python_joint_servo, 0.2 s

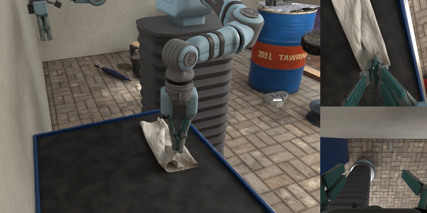R joints 70 0 45 0 -115 0, 553 -212 1126, 0 0 -100, 0 -100 0, 120. L joints 4 71 74 71 -87 53, 300 578 1018, 1 0 -100, -93 36 -1, 1. Torso joints 488. Camera 563 1139 1456, -32 -82 -47, -93 37 -2
right.servo_j([1.217, -0.001, 0.790, 0.000, -2.007, 0.000])
right.gripper.move(0.120)
left.servo_j([0.062, 1.244, 1.290, 1.243, -1.527, 0.934])
left.gripper.move(0.001)
torso.move(0.488)

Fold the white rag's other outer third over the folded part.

right.servo_j([1.216, 0.000, 0.793, -0.001, -2.009, 0.000])
left.servo_j([0.084, 1.249, 1.222, 1.240, -1.522, 0.624])
left.gripper.move(0.000)
